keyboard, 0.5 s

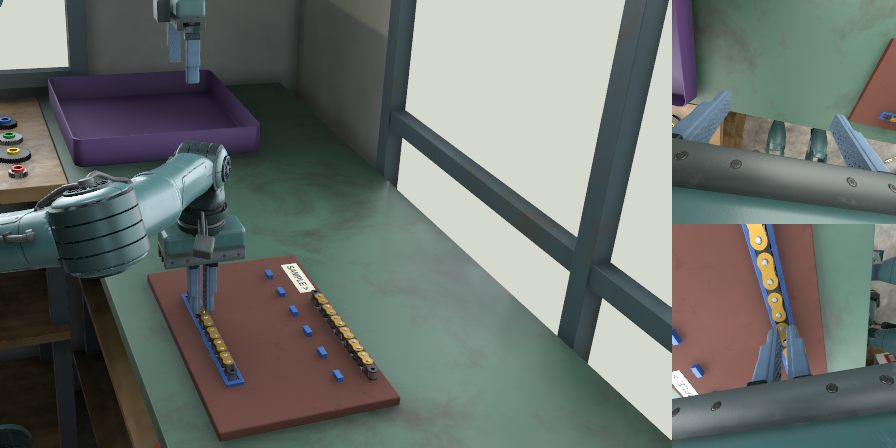R -143 684 1124, 1 100 0, -92 1 -38, 8. L -226 460 1514, 0 100 0, 39 0 -92, 110. Base. Camera 727, 3 44 90, 100 -7 0

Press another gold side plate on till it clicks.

R> d8 r19 s20
